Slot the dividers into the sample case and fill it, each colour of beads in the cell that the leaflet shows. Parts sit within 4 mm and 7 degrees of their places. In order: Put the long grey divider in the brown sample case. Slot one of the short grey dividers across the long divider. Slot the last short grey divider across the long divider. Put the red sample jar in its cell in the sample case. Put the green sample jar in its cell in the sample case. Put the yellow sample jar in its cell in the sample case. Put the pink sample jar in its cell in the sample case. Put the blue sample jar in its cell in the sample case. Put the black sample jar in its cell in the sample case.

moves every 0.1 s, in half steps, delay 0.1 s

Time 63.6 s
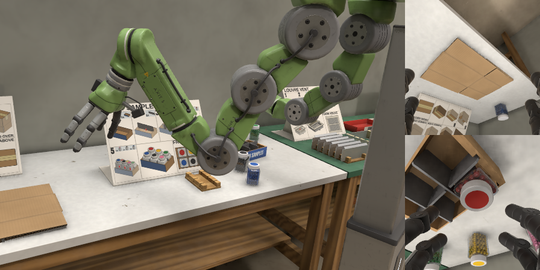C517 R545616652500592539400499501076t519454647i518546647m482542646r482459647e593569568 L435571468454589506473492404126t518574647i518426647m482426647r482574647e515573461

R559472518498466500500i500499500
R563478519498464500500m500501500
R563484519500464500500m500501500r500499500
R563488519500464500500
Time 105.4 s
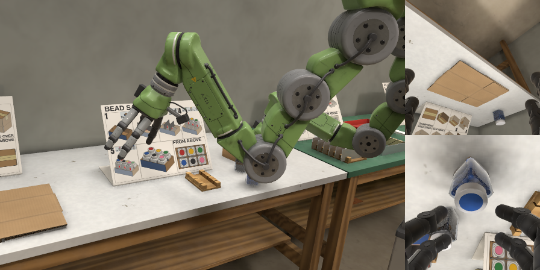C517 R555620581473592528428500431053t519465646i518534646m482535646r482466646e640581532 L462571461454589506473492404126t518574647i518426647m482426647r482574647e542573455

R502526500i500502500
R502514500t500498500
Rm500501500
hold
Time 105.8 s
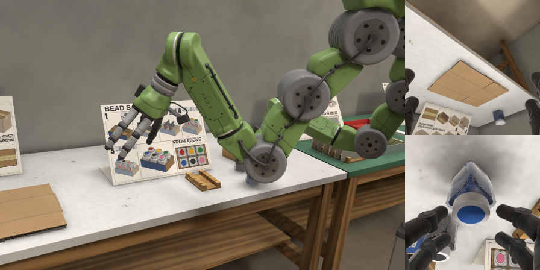C517 R555624581473592528428500431054t519465647i518535646m482535647r482465647e641582532 L462571461454589506473492404126t518574647i518426647m482426647r482574647e542573455

hold
Rt500503500i500497500m500497500r500503500
R504498500500498500500t500508500i500492500m500491500r500509500
Rt500512500i500488500m500488500r500512500
Rt500512500i500488500m500488500r500513500
Rt500510500i500489500m500493500r500506500
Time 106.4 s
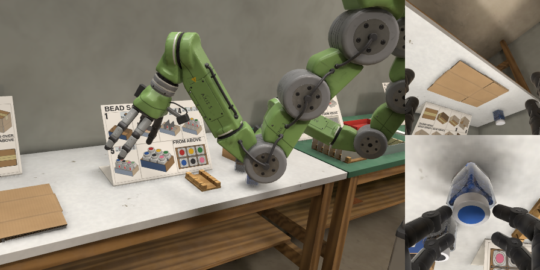C517 R555624581473592528428500430041t519472647i518529647m482528647r482472647e641582532 L462571461454589506473492404126t518574647i518426647m482426647r482574647e542573455

R502498500t500499500i500501500m500494500r500506500
R502486500t500505498i500493497m500495498r500505498
R502470502500502500500t500511496i500484494m500488495r500513495
R500450510500506500500t500518494i500475492m500481492r500520492
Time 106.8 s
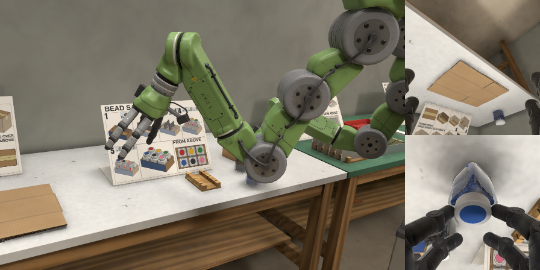C517 R555623581473592528428500430039t519473647i518528647m482520647r482481647e641582532 L462571461454589506473492404126t518574647i518426647m482426647r482574647e542573455

R499436522500512500500t500519493i500474491m500482492r500518492
R496424536500518500500m500489495r500511495
R496418548500526500500m500493497r500507497
R493416562500532500500t500518494i500474491
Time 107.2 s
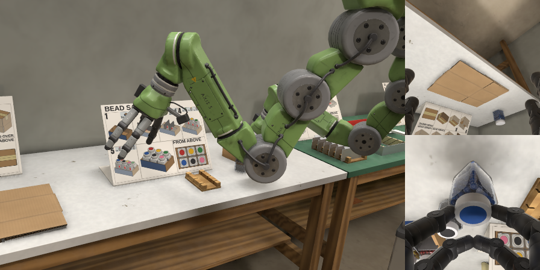C517 R554611585475592530423500436036t519475646i518527646m482506641r482495641e636580534 L462571461454589506473492404126t518574647i518426647m482426647r482574647e542573455

R491418574500536500500
R488430586500538500500
R488448596500538498500
R488472606500538498500
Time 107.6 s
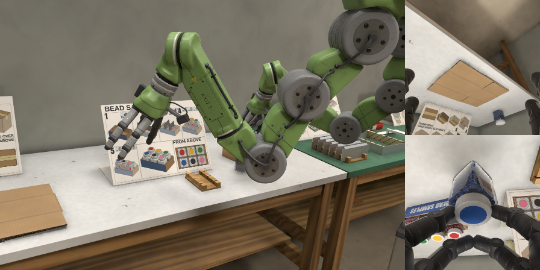C517 R552595600482592535410499456036t519475646i518527646m482506641r482495641e622573543 L462571461454589506473492404126t518574647i518426647m482426647r482574647e542573455

R487490610500538500500
R487508612500538500500
R487518608502536502500
R490524598502532502500
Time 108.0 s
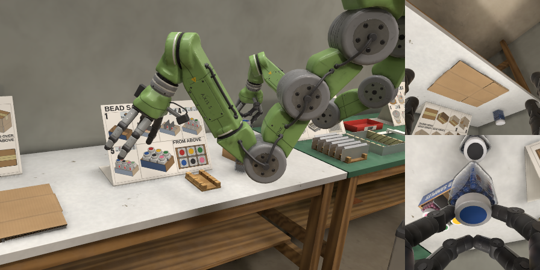C517 R549593622494593537401500483036t519475646i518527646m482506641r482495641e610565557 L462571461454589506473492404126t518574647i518426647m482426647r482574647e542573455

R492526584502528502500
R493522562502520502500
R496514540502514502500
R499508518
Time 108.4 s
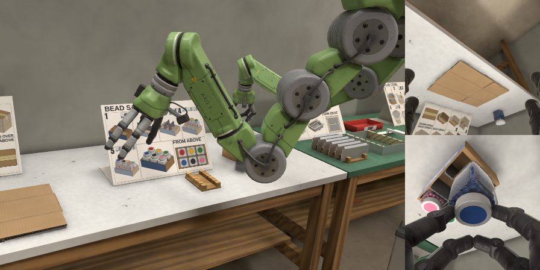C517 R547598640502593538400500503036t519475646i518527646m482506641r482495641e603558567 L462571461454589506473492404126t518574647i518426647m482426647r482574647e542573455

R502502504
hold
hold
hold
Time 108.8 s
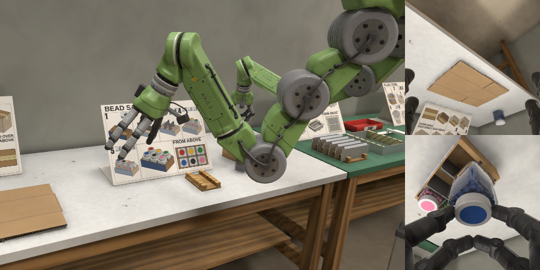C517 R547599643502592538400500506036t519475646i518527646m482506641r482495641e603557569 L462571461454589506473492404126t518574647i518426647m482426647r482574647e542573455

hold
hold
R502500498
R502500498
hold
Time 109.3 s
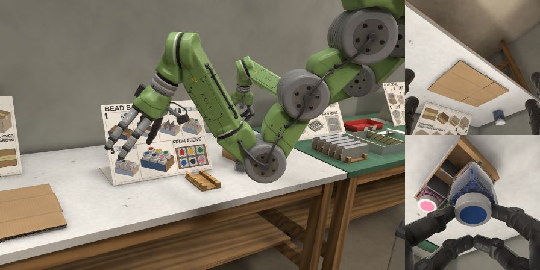C517 R547599643502592539400500506036t519475646i518527646m482506641r482495641e603557568 L462571461454589506473492404126t518574647i518426647m482426647r482574647e542573455

hold
R516500497500498500500
R530504495500496500500
R534514493502496500500
R528524493502496500500
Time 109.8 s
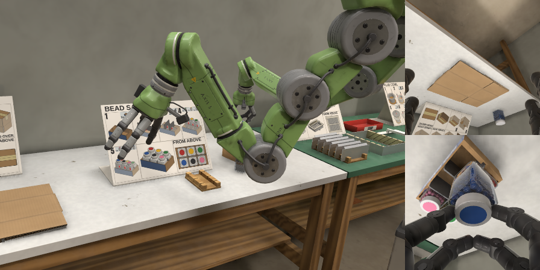C517 R549600642502592539400500505036t519475646i518527646m482506641r482495641e605559567 L462571461454589506473492404126t518574647i518426647m482426647r482574647e542573455

R518534497
R508540498
R502540500
R502542498
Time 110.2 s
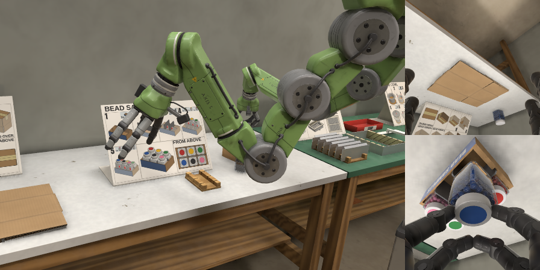C517 R553606642501592539400500503036t519475646i518527646m482506641r482495641e608563565 L462571461454589506473492404126t518574647i518426647m482426647r482574647e542573455

R502540500
R504540498
R504540500
R504540498
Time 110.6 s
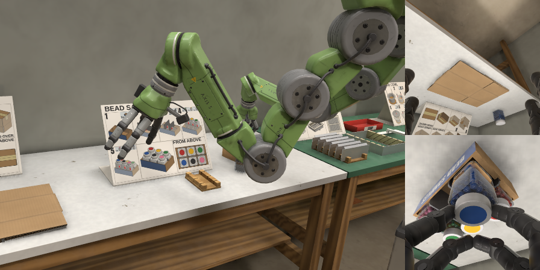C517 R553615642501592539400500503036t519475646i518527646m482506641r482495641e609564565 L462571461454589506473492404126t518574647i518426647m482426647r482574647e542573455

R502536500
R502530498
R502516500
hold
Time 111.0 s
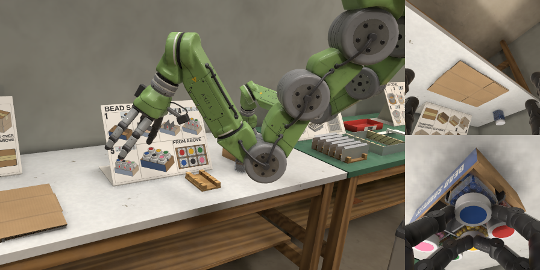C517 R553623642501592539400500503036t519475646i518527646m482506641r482495641e609565564 L462571461454589506473492404126t518574647i518426647m482426647r482574647e542573455

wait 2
Rt500514496i500480495m500495498r500505498
Rt500505499i500493499m500498499r500502499
Rt500499500i500501500m500501500r500499500
Rt500499500i500501500m500501500r500499500
Rt500498500i500501500m500502500r500498500
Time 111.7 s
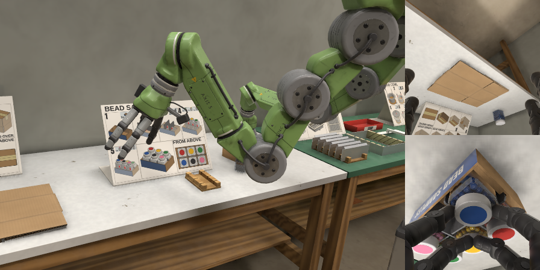C517 R553623641501592539400500503039t519474647i518529647m482508641r482493642e609565564 L462571461454589506473492404126t518574647i518426647m482426647r482574647e542573455

Rt500498500i500502500m500502500r500498500
R502488500t500494500i500505500m500509502r500491502
R502474498t500490500i500511500m500521504r500477504
R502458492500498500500t500486500i500515500m500527504r500471504
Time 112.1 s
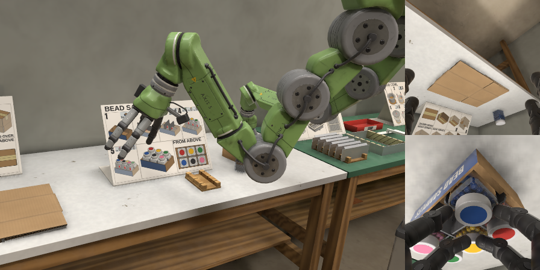C517 R553622642501592539400500503047t519469647i518532647m482513643r482488643e609565564 L462571461454589506473492404126t518574647i518426647m482426647r482574647e542573455

R503452480500496500500t500485500i500516500m500527503r500472503
R502456462500492500500t500491500i500509500m500519501r500482501
R500466446500486500500i500503499r500490500
R501474428500482500500i500498500
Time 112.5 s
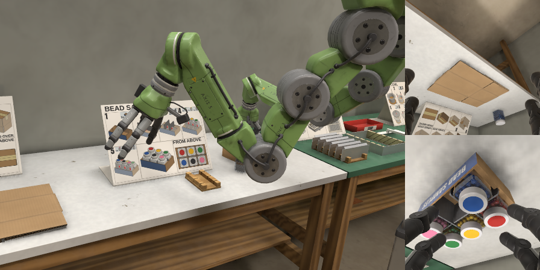C517 R553614636499592539400499498078t519454647i518548647m482542646r482458647e611567562 L462571461454589506473492404126t518574647i518426647m482426647r482574647e542573455

R502478416500478498500i500498500
R500482406498476498500
R498486404498476500500
R500490414500480500500
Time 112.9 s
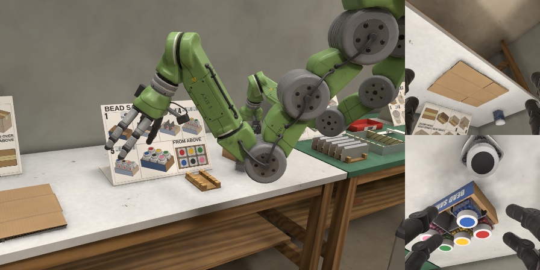C517 R552609618493592539402500483076t519454647i518546647m482545646r482455646e616572552 L462571461454589506473492404126t518574647i518426647m482426647r482574647e542573455

R501492430500482498500
R500494448498486498500
R501496466498492500500
R503500482
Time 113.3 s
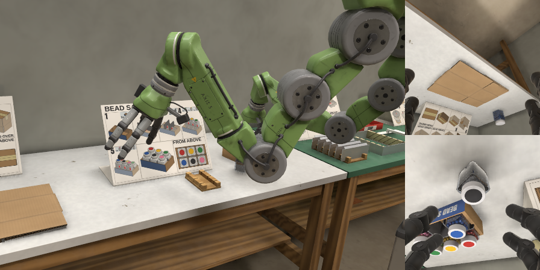C517 R551608605489592538404500471076t519454647i518546647m482545646r482455646e621575544 L462571461454589506473492404126t518574647i518426647m482426647r482574647e542573455

R502500494500498500500
hold
hold
R502506508t500503500i500497500m500497500r500503500
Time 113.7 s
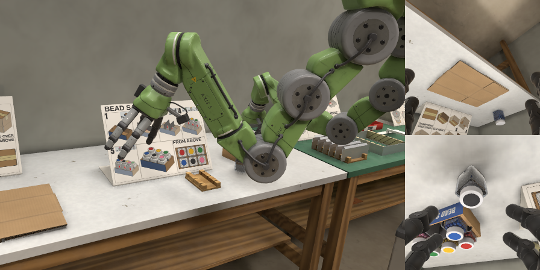C517 R551608604488592538405500470076t519454647i518546647m482545646r482455646e622575543 L462571461454589506473492404126t518574647i518426647m482426647r482574647e542573455

R499514516500502500500t500508500i500492500m500494500r500505500
R497526526500504502500t500510500i500490500r500505500
R495534534500504502500t500505500i500495500m500495500r500505500
R495538532t500503500i500496500m500495500r500505500
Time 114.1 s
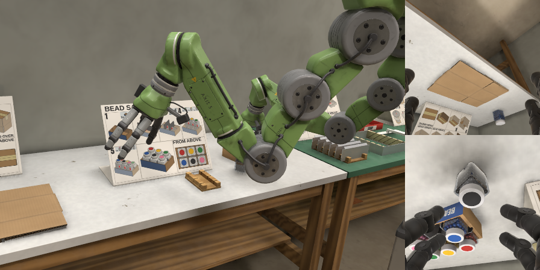C517 R551612607489592538404500472060t519462647i518538647m482540646r482460646e621575545 L462571461454589506473492404126t518574647i518426647m482426647r482574647e542573455

R497536524500502500500t500503499i500496499
R499536514t500509499i500488498m500489499r500511499
R502536506t500502500i500497500m500497500r500503500
R502530502t500498501i500502501m500501501r500499501
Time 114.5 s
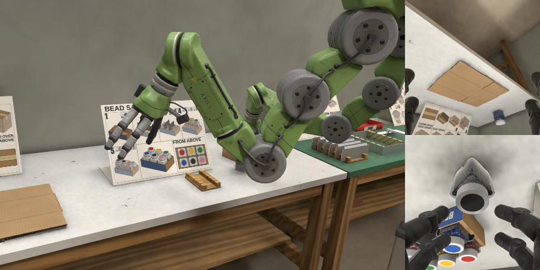C517 R549620612490592537404500473046t519468646i518531646m482532646r482467646e620575547 L462571461454589506473492404126t518574647i518426647m482426647r482574647e542573455

R504524500m500504501r500496501
R502514500500500502500t500498500
Ri500502500
hold
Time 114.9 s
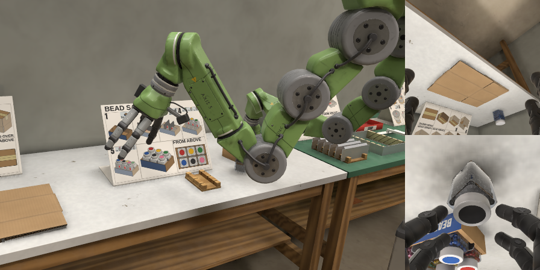C517 R549624612489592538404500473054t519465647i518535647m482535647r482465647e620576546 L462571461454589506473492404126t518574647i518426647m482426647r482574647e542573455

hold
hold
hold
R504498500
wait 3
Rt500506500i500494500m500494500r500506500
Rt500511500i500489500m500489500r500512500
Rt500512500i500488500m500488500r500512500
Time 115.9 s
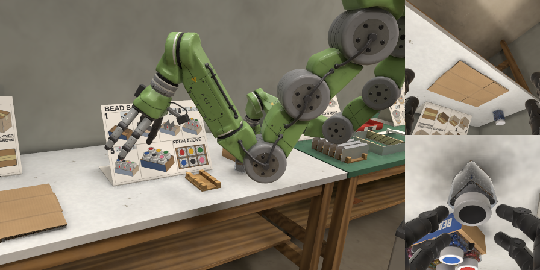C517 R549624612489592538404500473049t519468647i518533647m482532647r482467647e620576546 L462571461454589506473492404126t518574647i518426647m482426647r482574647e542573455

Rt500512500i500487500m500488500r500513500
Rt500503498i500495498m500496498r500504498
R502496500t500508497i500485495m500490496r500510496
R502486500t500514494i500476491m500484493r500516493
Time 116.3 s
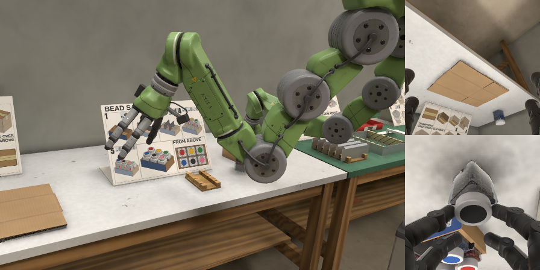C517 R549624612489592538404500473038t519474647i518528647m482520646r482480646e620576546 L462571461454589506473492404126t518574647i518426647m482426647r482574647e542573455

R502470502t500516495m500485494r500515494
R504452506500502500500t500520494i500475491m500487495r500513495
R503438512500506500500t500514496i500481495m500500501r500500501
R505432526500510500500t500512497i500484496m500504503r500496503
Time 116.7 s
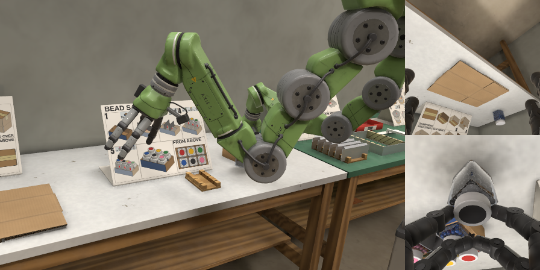C517 R550617613489592538403500474036t519475647i518527646m482506640r482494640e620575547 L462571461454589506473492404126t518574647i518426647m482426647r482574647e542573455

R504436538500516500500t500514496i500481494m500502501r500498501
R506442558500522500500t500515495i500478493m500498499r500502499
R505446572500526500500t500517494i500476492m500495497r500505497
R507456576498530500500t500518494i500473491m500493497r500507497
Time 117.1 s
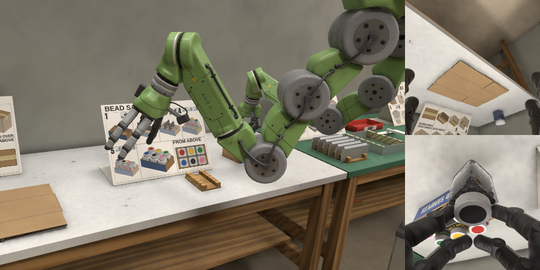C517 R550605622494592539401499486036t519475647i518527647m482508641r482492642e614571553 L462571461454589506473492404126t518574647i518426647m482426647r482574647e542573455

R509468570500528498500m500495498
R508480554500522498500
R506486536500514500500t500518494r500504498
R503490516
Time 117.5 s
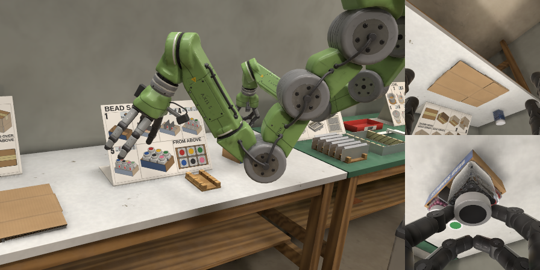C517 R551599636502592538400500504036t519475647i518527647m482506641r482494641e608563562 L462571461454589506473492404126t518574647i518426647m482426647r482574647e542573455

R504496504t500516495i500477493m500499500r500501500
Rt500511497i500484496m500505502r500494502
Rt500509498i500487497m500507503r500492503
R504498502r500494502
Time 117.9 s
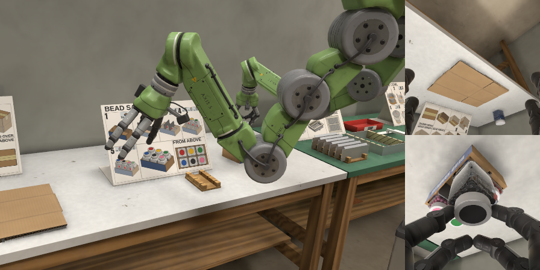C517 R552599637502592539400500506037t519475647i518527647m482509642r482491642e607561564 L462571461454589506473492404126t518574647i518426647m482426647r482574647e542573455

R510498510500502500500
R521498521
R535500535
R546500548502500502500
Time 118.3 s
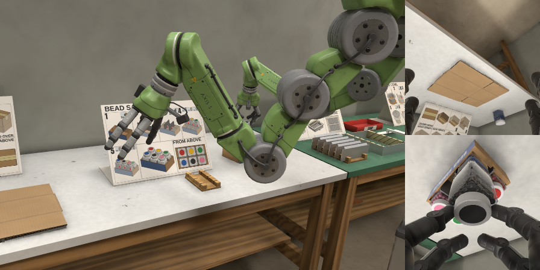C517 R554599640503592539400500506037t519474647i518527647m482513644r482487644e607561565 L462571461454589506473492404126t518574647i518426647m482426647r482574647e542573455

R546504552502502502500t500512497i500484496m500498499r500502499
R540510544t500513496i500482494m500496498r500504498
R527520529t500515495i500479493m500493497r500506497
R515528515t500516494i500477492m500493497r500507497
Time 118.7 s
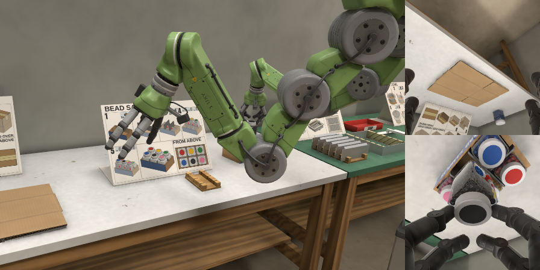C517 R562601650502592539400499507036t519475647i518527647m482511643r482489642e611561569 L462571461454589506473492404126t518574647i518426647m482426647r482574647e542573455

R506536504t500518494i500475491m500493497r500507497
R504538500t500516495i500477493m500498499r500503500
R502538498t500510497i500484496m500505502r500495503
R502538498t500509498i500486497m500507503r500493503
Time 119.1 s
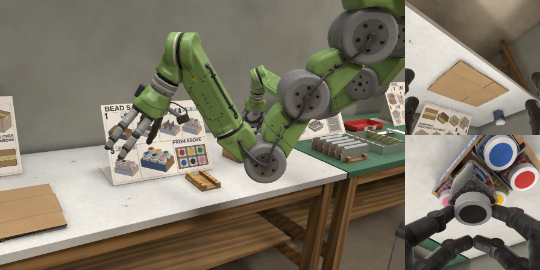C517 R563608651502592539400500507036t519475647i518527647m482507641r482493641e612563569 L462571461454589506473492404126t518574647i518426647m482426647r482574647e542573455

R502538498
R504540498
R502540498t500511496i500484495m500499499r500501499
R502538498t500513496i500481494m500496498r500504498
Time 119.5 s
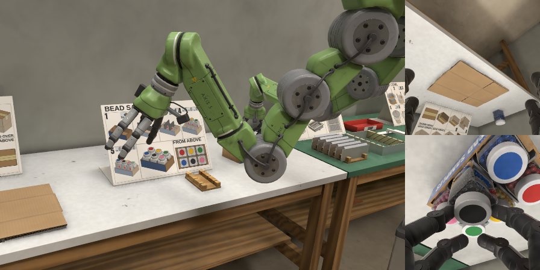C517 R563617651502592539400500507037t519474647i518527647m482513644r482487644e613564569 L462571461454589506473492404126t518574647i518426647m482426647r482574647e542573455

R502534498t500515495i500479493m500494497r500506497
R502528498t500516495i500477493m500493498r500507498
R502514500t500514495i500479493m500497499r500503499
R502504498t500509498i500487497m500506503r500494503
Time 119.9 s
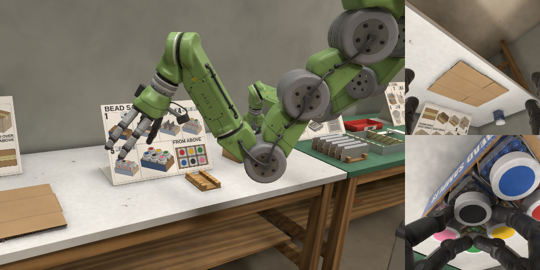C517 R563623651502592539400499507036t519475647i518527647m482507641r482493641e613565568 L462571461454589506473492404126t518574647i518426647m482426647r482574647e542573455

R504502498t500511497i500484496m500505502r500495502
Rt500513496i500481494m500501500r500499500
Rt500510497i500485496m500498499r500502499
Rt500503499i500495499
Rt500499500i500501500m500501500r500499500
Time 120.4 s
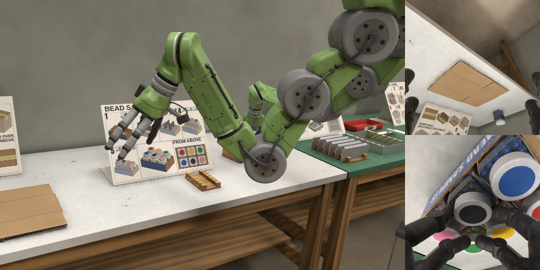C517 R563623651502592539400499507038t519474647i518528647m482510642r482491642e613565568 L462571461454589506473492404126t518574647i518426647m482426647r482574647e542573455

Rt500499500i500501500m500502501r500498501
Rt500498500i500502500m500503501r500497501
Rt500498500i500502500m500504501r500496501
Rt500494500i500505500m500509501r500491501
R502488498t500490500i500512500m500520503r500480503
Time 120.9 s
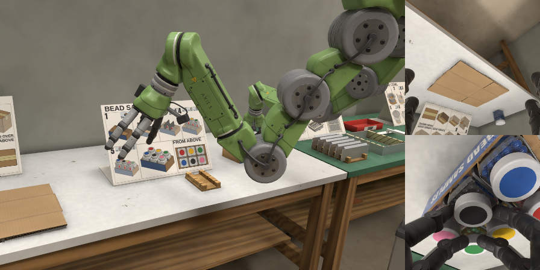C517 R563624651502592539400499507042t519471647i518530647m482513643r482487643e613565568 L462571461454589506473492404126t518574647i518426647m482426647r482574647e542573455

R502474498t500486500i500519499m500525503r500475503
R500456496t500486500i500517499m500524502r500476502
R500446490t500492500i500508500m500516501r500484501
R495442476498500500500i500500501m500509500r500491500
